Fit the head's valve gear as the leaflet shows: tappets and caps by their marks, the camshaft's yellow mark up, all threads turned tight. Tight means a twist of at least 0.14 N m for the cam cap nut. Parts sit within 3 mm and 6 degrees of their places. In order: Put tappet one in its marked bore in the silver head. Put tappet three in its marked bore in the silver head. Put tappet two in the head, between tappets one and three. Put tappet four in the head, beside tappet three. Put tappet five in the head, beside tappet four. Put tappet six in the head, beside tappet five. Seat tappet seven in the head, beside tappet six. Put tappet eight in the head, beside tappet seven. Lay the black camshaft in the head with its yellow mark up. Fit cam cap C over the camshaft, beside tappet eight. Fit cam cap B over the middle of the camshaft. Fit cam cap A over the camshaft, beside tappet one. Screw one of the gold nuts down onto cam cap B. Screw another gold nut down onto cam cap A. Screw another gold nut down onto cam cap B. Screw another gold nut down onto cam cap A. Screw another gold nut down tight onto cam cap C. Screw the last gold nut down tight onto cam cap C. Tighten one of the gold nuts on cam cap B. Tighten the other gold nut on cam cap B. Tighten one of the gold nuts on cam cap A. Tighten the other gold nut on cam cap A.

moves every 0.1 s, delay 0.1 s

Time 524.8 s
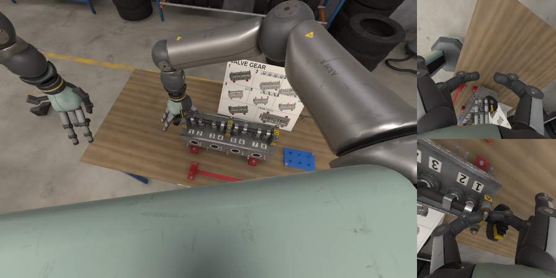C564 R473648350500600500406500467011t500484628i523589639m500514630r477590640e538548333 L393620333500600500481500598023t500521629i523397629m500481631r477398629e365527269

Ri500508495r500505496
Rt500499501i500510493r500510492
R502498498500496501500i500509493r500510492
R503497498500488501500i500506495r500508493
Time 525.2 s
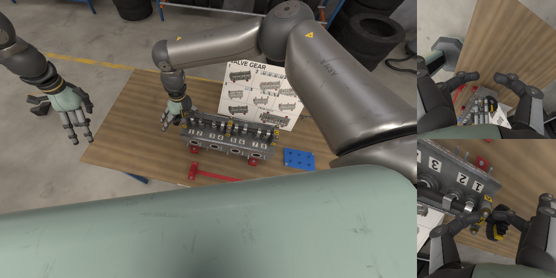C564 R473648350500600500406500467019t500481628i523596635m500517630r477594636e538548333 L393620333500600500481500598023t500521629i523397629m500481631r477398629e365527269

R503497498501476500500r500505496
R502498498501463500500i500503497e495487499
R501498498500454500500
R501499499500452500500i500502498
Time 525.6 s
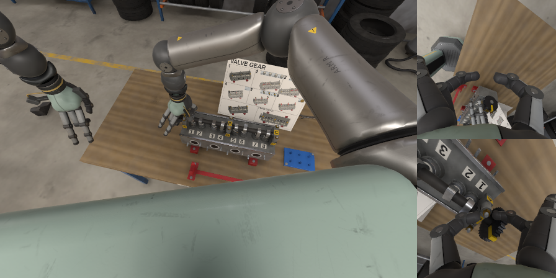C564 R473648349500600500423500437019t500480629i523601631m500518630r477602629e538544333 L393620333500600500481500598023t500521629i523397629m500481631r477398629e365527269

R502500499500458500500t500504500m500497500
R502501499500470500500t500505500m500495500
R501501499500483500500t500505500
R501501499500493500500t500504500m500495500
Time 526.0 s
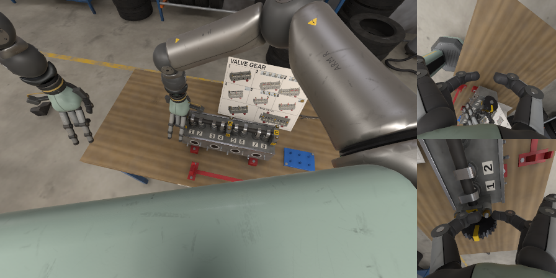C564 R473648350500600500473500404015t500483629i523600631m500516630r477602630e536540332 L393621333500600500481500598023t500521629i523397629m500481631r477398629e365527269

Rt500503500m500495500
Rt500503500m500498500
Rt500507495i500501499m500486492r500499501
Ri500499501r500497503
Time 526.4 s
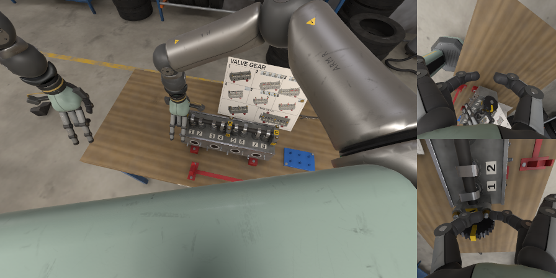C564 R473648350500600500479500402008t500486629i523600631m500512631r477602630e536539332 L393621333500600500481500598023t500521629i523397629m500481631r477398629e365527269

Rt500507496i500498502m500488493r500496503
Rt500507496m500487493r500496503
Ri500499501m500487492r500497502
Rt500508496m500486492r500495504
Rt500508495i500498501m500485491r500495504
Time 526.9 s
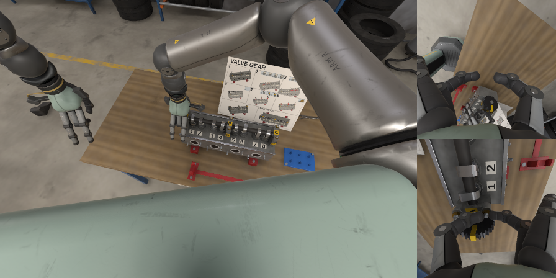C564 R473648350500600500479500402007t500486629i523598633m500511631r477597634e536539332 L393621333500600500481500598023t500521629i523397629m500481631r477398629e365527269

hold
Rt500509495m500484490
Rt500510494i500496503m500483489
hold
Ri500495504m500481488r500499501
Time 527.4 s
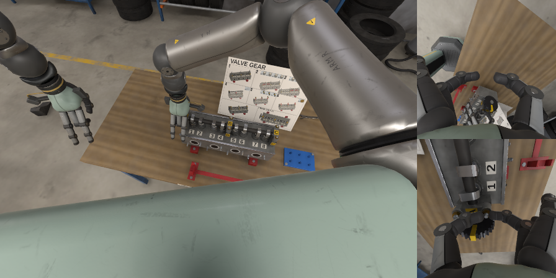C564 R473648350500600500479500402007t500486629i523596635m500511631r477593637e536539332 L393621333500600500481500598023t500521629i523397629m500481631r477398629e365527269

hold
Rt500511493m500480487
Rt500512493m500480486r500501499
Rt500512492m500479485
hold
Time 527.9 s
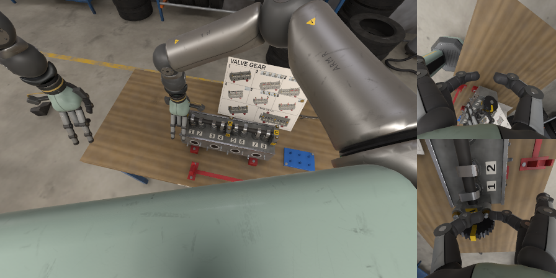C564 R473648350500600500479500402007t500486629i523591638m500511631r477592638e536539332 L393621333500600500481500598023t500521629i523397629m500481631r477398629e365527269

Rt500513492m500478484r500499501
Rt500514491m500477483r500497502
hold
R502500499500503501500i500499500m500476482r500500499e497500499
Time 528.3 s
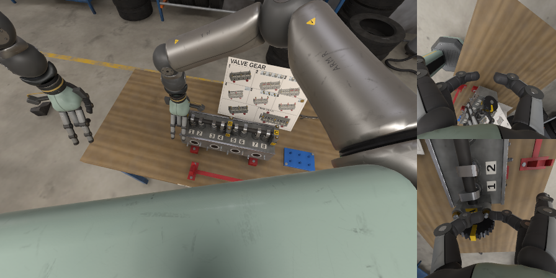C564 R473648350500600500479500402007t500487629i523591639m500511631r477591638e536539332 L393621333500600500481500598023t500521629i523397629m500481631r477398629e365527269

R502500499500509501500t500515490m500475481r500499500
R502500499500512500500i500498501r500497501
R501500500500513500500i500497502m500474480r500496503
R501500499500513500500
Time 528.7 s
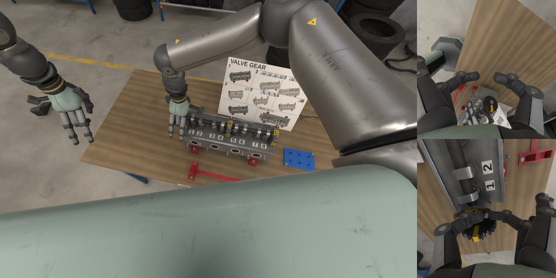C564 R473648350500600500466500406007t500487629i523589639m500511631r477589639e536539332 L393621333500600500481500598023t500521629i523397629m500481631r477398629e365527269

R501500499500514500500t500516489i500497502m500473478r500497502
R501500500500511500500
Rt500517488i500498501m500472477
hold
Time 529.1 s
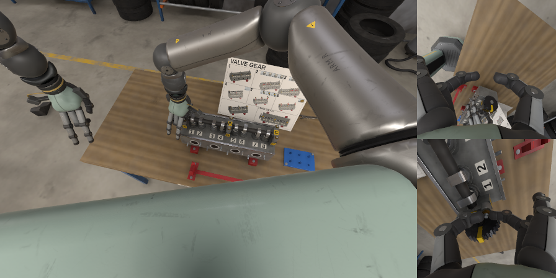C564 R473649350500600500451500413007t500487629i523586641m500511631r477585642e537541333 L393621333500600500481500598023t500521629i523397629m500481631r477398629e365527269

Rt500518487i500498501m500471475r500499501
hold
Rt500519487i500498501m500470474r500498501
hold
R502499499500503500500t500519486i500498501m500469472r500499500
R501500499500509500500t500520486m500468472r500499500
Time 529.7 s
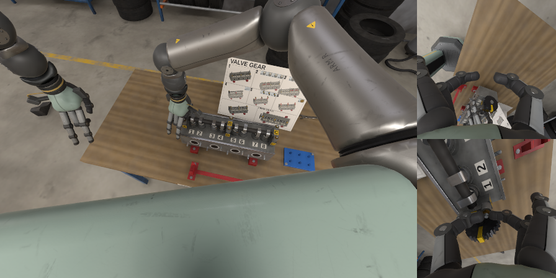C564 R473648350500600500450500413007t500487629i523583643m500511631r477583643e537541333 L393621333500600500481500598023t500521629i523397629m500481631r477398629e365527269

R501500499500513500500t500520485i500498501m500468470r500498501
R501500499500514501500
R501500499500513501500t500521484m500467469
R501500499500513500500
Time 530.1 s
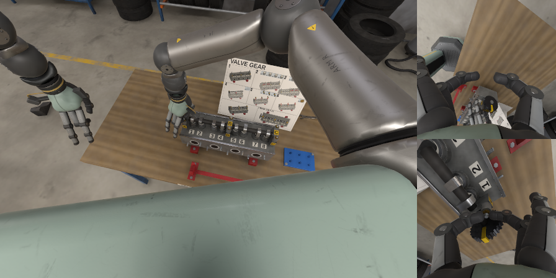C564 R473648350499600500435500424006t500487629i523582643m500512631r477581643e538543333 L393621333500600500481500598023t500521629i523397629m500481631r477398629e365527269

R501500499500514500500i500498501m500466467r500499501
R501499499500514500500
R501499499500511500500t500522483i500498501m500465466r500498501
hold
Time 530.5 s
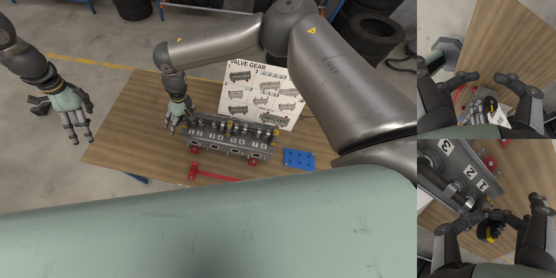C564 R473648350500600500421500438006t500487629i523580644m500511631r477581644e538545333 L393621333500600500481500598023t500521629i523397629m500481631r477398629e365527269

Rt500523482i500498501m500465464r500499500
hold
Rr500499500
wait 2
R502500500500506501500
R501500500500512501500
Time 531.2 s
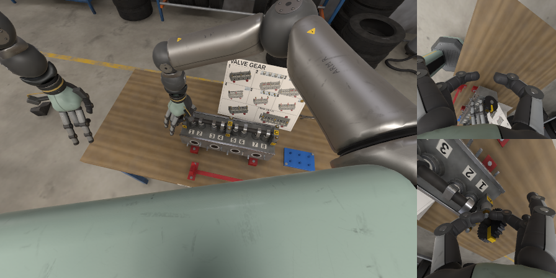C564 R473648350500600500419500441006t500487629i523578645m500511631r477578645e539546333 L393621333500600500481500598023t500521629i523397629m500481631r477398629e365527269

R501500500500514500500
R501500499500514500500
R501500499500514500500e498503500
R501500499500514500500
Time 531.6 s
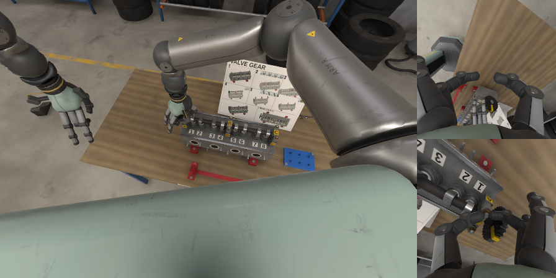C564 R473648350500600500410500457006t500487629i523578645m500511631r477578645e539547333 L393621333500600500481500598023t500521629i523397629m500481631r477398629e365527269

R501500499500514500500
R501500500500513500500
R502500500500509500500
hold
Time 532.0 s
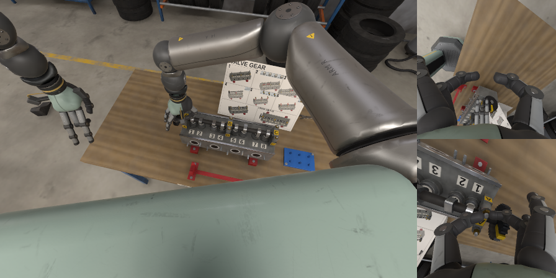C564 R473649350500600500403500476006t500487629i523578645m500511631r477578645e539549333 L393621333500600500481500598023t500521629i523397629m500481631r477398629e365527269

hold
R502500499500505501500e499495500
R502500499500510501500
R502500499500512500500e497497500
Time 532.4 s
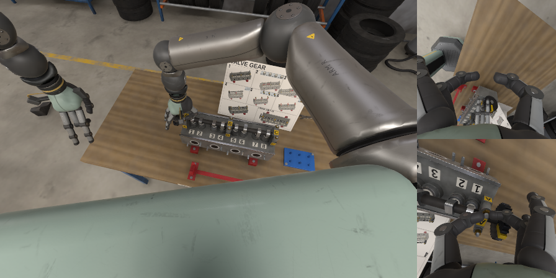C564 R473649350500600500402500481006t500487629i523578645m500512631r477578645e539548333 L393621333500600500481500598023t500521629i523397629m500481631r477398629e365527269

R501500499500513500500
R501500499500513500500
R502500499500512500500
hold
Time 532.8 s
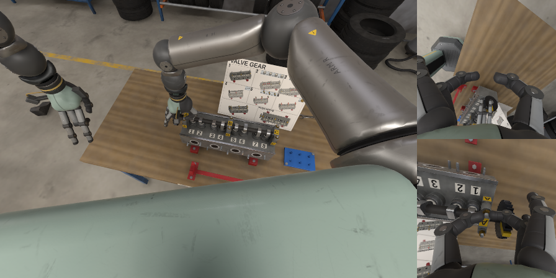C564 R473648350500600500400500500006t500487629i523578645m500511631r477578645e539547333 L393620333500600500481500598023t500521629i523397629m500481631r477398629e365527269

hold
R502500499500501500500
R501499499500500500500
hold
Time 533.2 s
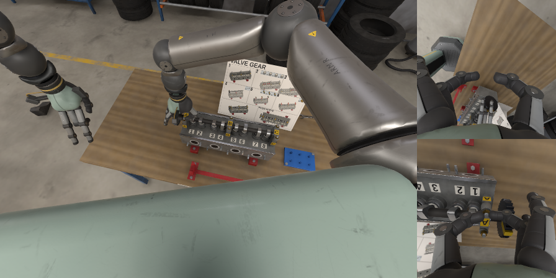C564 R473648350500600500400500505006t500487629i523578645m500511631r477578645e539547333 L393620333500600500481500598023t500521629i523397629m500481631r477398629e365527269

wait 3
Rt500515490m500474480
Rt500503499m500494498
Rt500499500m500500501
Rm500501500
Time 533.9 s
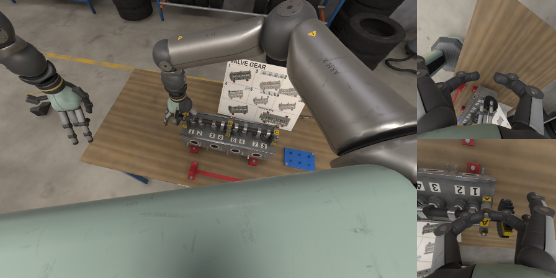C564 R473648350500600500400500505007t500487629i523578645m500511631r477578645e539547333 L393620333500600500481500598023t500521629i523397629m500481631r477398629e365527269

Rt500499500
Rt500498500m500502500
Rt500495500m500505500
Rt500493499i500511494m500508499r500511494
Rt500495500i500515491r500514492
Ri500519488m500503499r500514492
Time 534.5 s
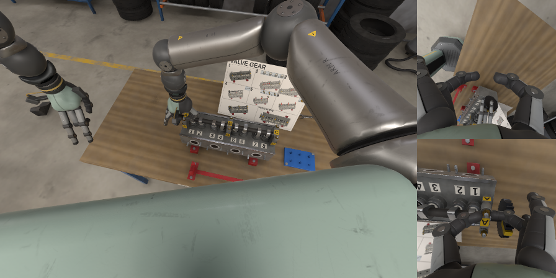C564 R473648350500600500400500505015t500483629i523580644m500516631r477580644e539547333 L393620333500600500481500598023t500521629i523397629m500481631r477398629e365527269

Ri500513491r500512492
Rt500501500i500510492m500499500r500510493
Rt500501500i500506495r500508494
Rm500499500r500506495
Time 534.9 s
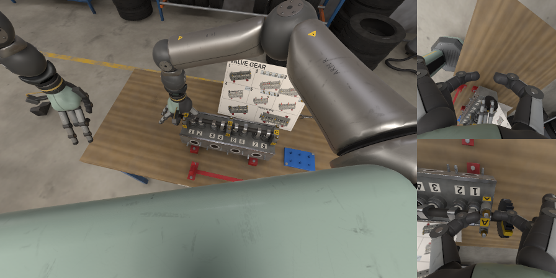C564 R473648350500600500400500505021t500480629i523598633m500519630r477596634e539547333 L393620333500600500481500598023t500521629i523397629m500481631r477398629e365527269

Rm500499500r500504497
hold
hold
R502498499500492500500
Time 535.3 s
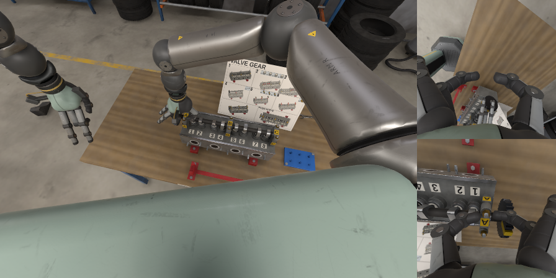C564 R473648350500600500400500505019t500481629i523602629m500518630r477603629e539547333 L393620333500600500481500598023t500521629i523397629m500481631r477398629e365527269

R502497500500483500500
R502498500500470500500
R502499499500459500500
R502499499500454500500e493485498
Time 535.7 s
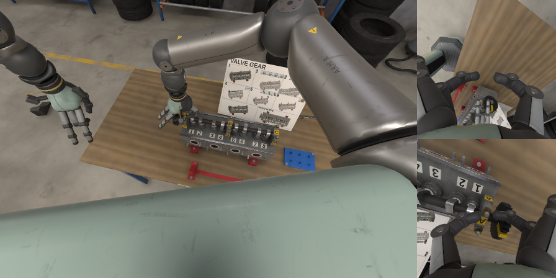C564 R473647350500600500404500471019t500481629i523602629m500518630r477603629e539545333 L393620333500600500481500598023t500521629i523397629m500481631r477398629e365527269

R501499499500455500500t500501500m500499500
R501500499500464500500t500504500m500495500
R501502499500476500500
R502501500500489501500t500504500m500495500
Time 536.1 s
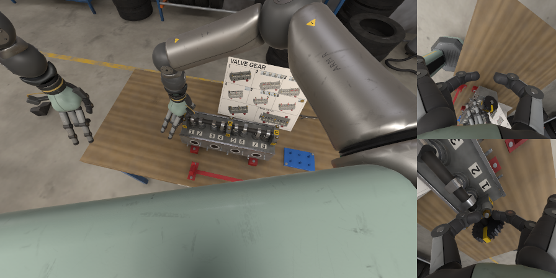C564 R473648350500600500437500423015t500482629i523602629m500516630r477603629e536540332 L393621333500600500481500598023t500521629i523397629m500481631r477398629e365527269

R502500499t500504500m500495500
R502499499500500500500m500500501
Rt500504500m500501500
Rt500499499m500499499
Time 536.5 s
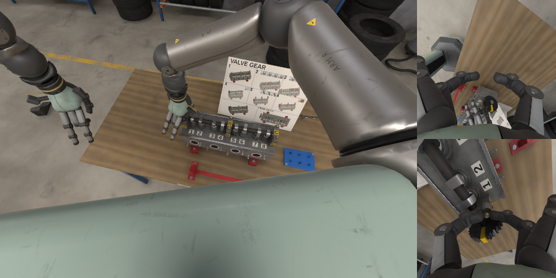C564 R473648350500600500441500419009t500486629i523602629m500513631r477603629e536540332 L393621333500600500481500598023t500521629i523397629m500481631r477398629e365527269

Rt500502498i500498501m500493497r500499501
Ri500497503r500498502
Ri500497503
Ri500497503
Ri500498501r500499501
Ri500500499r500499501
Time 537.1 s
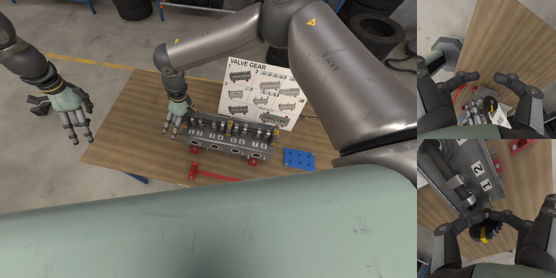C564 R473648350500600500441500419008t500487628i523600632m500512631r477601631e536540332 L393621333500600500481500598023t500521629i523397629m500481631r477398629e365527269

Ri500500499m500494497
Ri500499501
hold
hold
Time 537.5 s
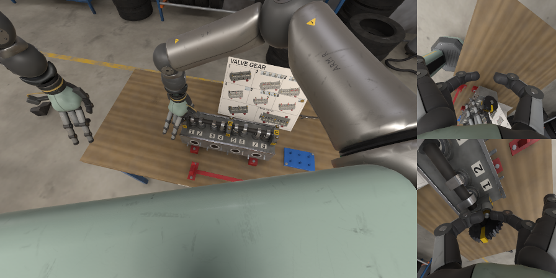C564 R473648350500600500441500419008t500487628i523598633m500512631r477600632e536540332 L393621333500600500481500598023t500521629i523397629m500481631r477398629e365527269

Rt500503499i500498502m500492496r500499501
Rt500504498m500491495
Ri500498501m500490495
Ri500499500m500489494r500499501
R502500499t500505498i500499500
Rt500505497i500499501m500488493
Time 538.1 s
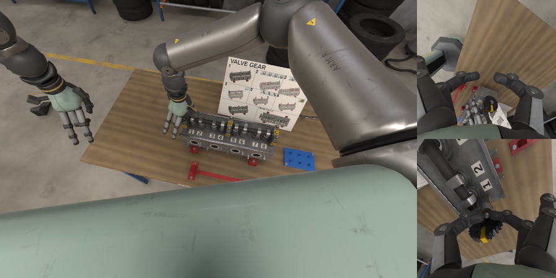C564 R473648350500600500441500419007t500487628i523595635m500512631r477598633e536540332 L393621333500600500481500598023t500521629i523397629m500481631r477398629e365527269

Rt500506497m500487493r500499501
hold
Rt500507496i500498501m500485491
hold
Rt500508495i500498501m500484490r500499501
hold
Rt500509495i500499501m500482489
hold
Rt500510494i500499501m500481488
hold
Ri500498501m500480487r500499501
Rt500511493m500479486
hold
Rt500512493i500499501m500478485r500499501
Rt500512492i500499501m500477484
hold
Rt500513492i500498501m500476483r500499501
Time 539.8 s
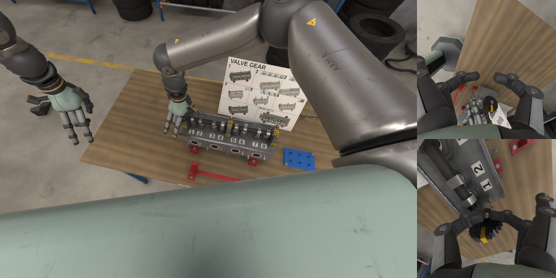C564 R473648350500600500441500419007t500487628i523589640m500512631r477595636e536540332 L393621333500600500481500598023t500521629i523397629m500481631r477398629e366527269

R502500499500501500500t500514491m500475482
R502500499500504500500
R502500499500508500500i500499501m500474481
R502500499500509500500t500515490i500499501m500473480r500499501
R502500499500509500500
